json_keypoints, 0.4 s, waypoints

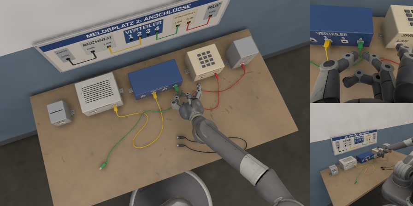R 527 -372 904, 74 -20 -64, -26 -97 0, 7, tips 0 -19 175, 30 97 175, 0 11 179, -30 -25 119. Base. Camera 346 -74 2025, 20 -14 -97, -56 -83 1
{"arm": {"points": [438.9, -347.7, 981.0, 531.0, -358.9, 903.6, 523.9, -384.9, 903.6], "thumb": [0.0, -19.3, 174.7], "index": [30.3, 97.2, 175.4], "middle": [0.0, 11.0, 178.5], "ring": [-30.3, -25.1, 119.5]}, "base": [0.0, 0.0, 0.000]}

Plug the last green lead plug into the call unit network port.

{"arm": {"points": [435.2, -346.2, 986.7, 527.1, -357.3, 909.2, 520.2, -382.8, 909.2], "thumb": [0.0, -19.2, 174.8], "index": [30.3, 97.4, 175.2], "middle": [0.0, 11.0, 178.3], "ring": [-30.3, -24.8, 120.0]}, "base": [-0.1, 0.0, 0.000]}
